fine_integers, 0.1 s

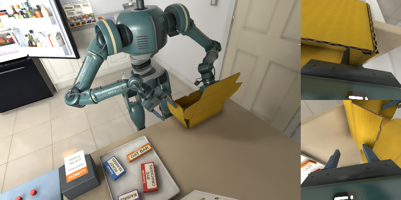R 409 -119 976, 50 45 -74, 2 85 53, 70. L 433 187 885, 51 -2 -86, 6 100 1, 9. Base. Camera 866 -446 1513, -69 36 -63, 52 85 -8
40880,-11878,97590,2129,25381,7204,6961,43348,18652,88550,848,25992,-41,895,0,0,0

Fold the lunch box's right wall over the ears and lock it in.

41588,-9735,98460,1413,25723,5113,6970,43284,18699,87646,1038,25858,-66,0,10,-4,-2
